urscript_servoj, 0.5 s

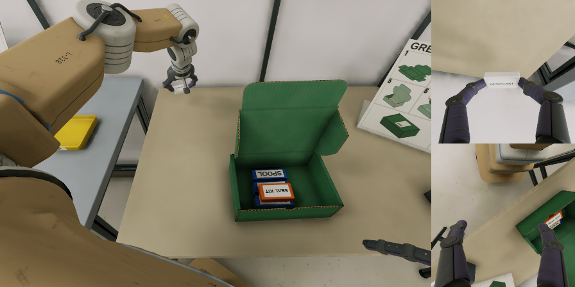R joints 115 48 -101 141 -68 7 99, 297 -204 953, 10 25 -96, 6 97 25, 126, tips 0 -75 146, 0 74 147. L joints 94 29 -117 41 -62 -7 68, 583 517 877, 30 40 -86, -80 60 0, 54, tips 0 34 146, 0 -37 146. Torso joints 475. Base. Head 32 50. Camera 89 42 1340, 54 34 -77, 54 -84 0
servoj([2.0028, 0.8397, -1.7711, 2.4606, -1.1790, 0.1251, 1.7300]) # right
rq_move(0) # right
set_thumb([0.000, -0.075, 0.146]) # right
set_index([0.000, 0.074, 0.147]) # right
servoj([1.6431, 0.5145, -2.0454, 0.7082, -1.0897, -0.1239, 1.1911]) # left
rq_move(146) # left
set_thumb([0.000, 0.034, 0.146]) # left
set_index([0.000, -0.037, 0.146]) # left
set_torso([0.475])
set_base([0.000, 0.000, 0.0000])
set_head([0.5654, 0.8723])

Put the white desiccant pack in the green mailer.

servoj([2.0025, 0.8387, -1.7714, 2.4588, -1.1793, 0.1251, 1.7293]) # right
servoj([1.7404, 0.5447, -2.0152, 0.7873, -1.1953, -0.1414, 1.1987]) # left
rq_move(176) # left
set_thumb([0.000, 0.016, 0.141]) # left
set_index([0.000, -0.008, 0.139]) # left
set_base([0.000, 0.000, 0.0001])
